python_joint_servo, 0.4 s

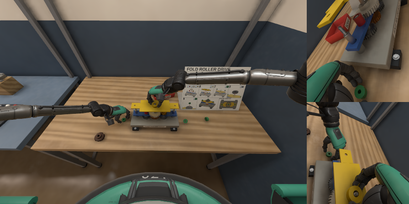R joints 94 37 -110 104 75 -36 21, 464 -9 168, -2 0 -100, 60 80 -1, 29, tips 15 24 124, 24 67 125, 6 68 125, -10 42 56, -22 42 51. L joints 80 55 -121 95 75 -15 3, 456 198 16, 0 1 -100, -70 72 1, 36, tips 15 -21 124, 23 -73 125, 7 -72 125, -10 -40 66, -21 -39 60. Torso joints 369. Base. Head 0 47. Camera 90 0 604, 66 0 -75, 0 -100 0
right.servo_j([1.632, 0.646, -1.925, 1.806, 1.310, -0.625, 0.372])
right.gripper.move(0.029)
right.move_thumb(0.015, 0.024, 0.124)
right.move_index(0.024, 0.067, 0.125)
right.move_middle(0.006, 0.068, 0.125)
right.move_ring(-0.010, 0.042, 0.056)
right.move_little(-0.022, 0.042, 0.051)
left.servo_j([1.403, 0.956, -2.109, 1.660, 1.315, -0.257, 0.046])
left.gripper.move(0.036)
left.move_thumb(0.015, -0.021, 0.124)
left.move_index(0.023, -0.073, 0.125)
left.move_middle(0.007, -0.072, 0.125)
left.move_ring(-0.010, -0.040, 0.066)
left.move_little(-0.021, -0.039, 0.060)
torso.move(0.369)
base.move(0.000, 0.000, 0.000)
head.move(0.001, 0.821)

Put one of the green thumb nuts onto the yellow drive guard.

right.servo_j([1.626, 0.649, -1.928, 1.808, 1.300, -0.621, 0.376])
right.gripper.move(0.014)
right.move_thumb(0.016, 0.041, 0.120)
right.move_index(0.023, 0.059, 0.123)
right.move_middle(0.006, 0.060, 0.122)
right.move_ring(-0.010, 0.042, 0.057)
right.move_little(-0.021, 0.042, 0.051)
left.servo_j([1.403, 0.957, -2.109, 1.662, 1.311, -0.258, 0.049])
left.move_index(0.024, -0.073, 0.125)
head.move(0.001, 0.819)
